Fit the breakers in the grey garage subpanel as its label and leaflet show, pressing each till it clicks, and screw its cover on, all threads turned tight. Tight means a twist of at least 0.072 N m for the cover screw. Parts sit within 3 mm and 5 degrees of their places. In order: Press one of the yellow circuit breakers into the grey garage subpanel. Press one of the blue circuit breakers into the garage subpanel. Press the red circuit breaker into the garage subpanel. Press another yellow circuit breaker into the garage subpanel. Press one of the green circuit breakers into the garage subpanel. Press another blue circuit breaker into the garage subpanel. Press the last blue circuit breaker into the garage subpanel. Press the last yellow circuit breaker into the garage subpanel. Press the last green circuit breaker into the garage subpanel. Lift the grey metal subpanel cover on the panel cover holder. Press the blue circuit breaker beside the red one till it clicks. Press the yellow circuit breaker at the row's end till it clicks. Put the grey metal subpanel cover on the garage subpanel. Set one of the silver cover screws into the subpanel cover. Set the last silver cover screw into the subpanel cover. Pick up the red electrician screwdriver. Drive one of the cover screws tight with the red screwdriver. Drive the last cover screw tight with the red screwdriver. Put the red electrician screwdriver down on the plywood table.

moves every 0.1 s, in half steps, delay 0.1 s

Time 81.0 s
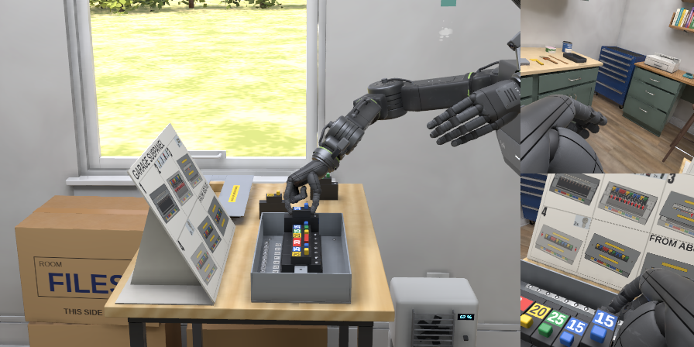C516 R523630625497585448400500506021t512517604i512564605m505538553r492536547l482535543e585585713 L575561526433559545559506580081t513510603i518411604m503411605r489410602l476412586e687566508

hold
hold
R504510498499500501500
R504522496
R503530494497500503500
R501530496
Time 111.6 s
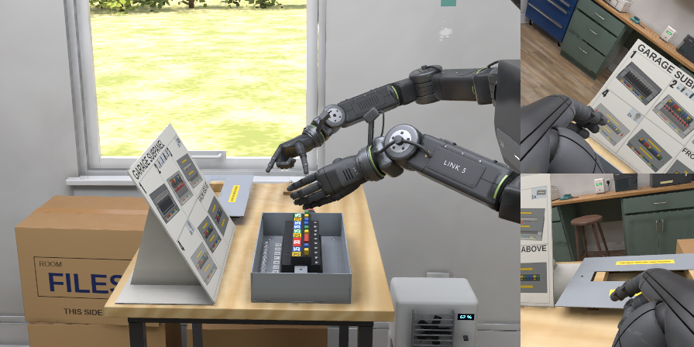C516 R518629703483567428403500523061t513489603i513589604m505536562r491534556l482532550e619581748 L526600578459537583580472552081t513510603i518411604m503410605r489410602l476412586e619593506

hold
hold
hold
hold
hold
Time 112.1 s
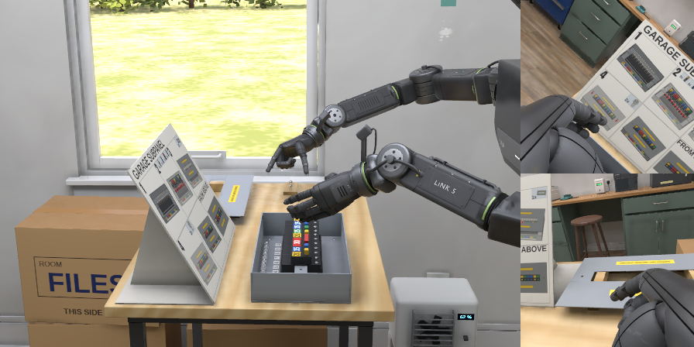C516 R519629703483567428403500523061t513489603i513589604m505536562r491534556l482532550e619581748 L525605582459531586579465550081t513510603i518411604m503410605r489410602l476412586e617600509

hold
hold
L503498500
hold
hold
Li501491496r499494498l499498499
L503498500
Li501492496
Li501495497
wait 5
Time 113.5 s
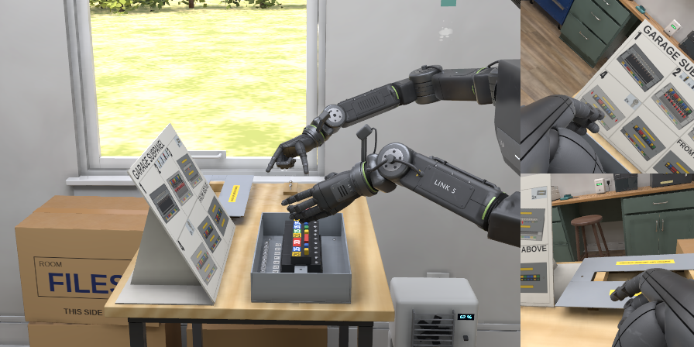C516 R518629703483567428403500523061t513489603i513589604m505536562r491534556l482532550e619581748 L525605583459531586579465550081t513511603i519403601m503410605r489404600l475410585e617600509

B501497501
B502487503
B504472506
B507459510
B509449512
B510442513
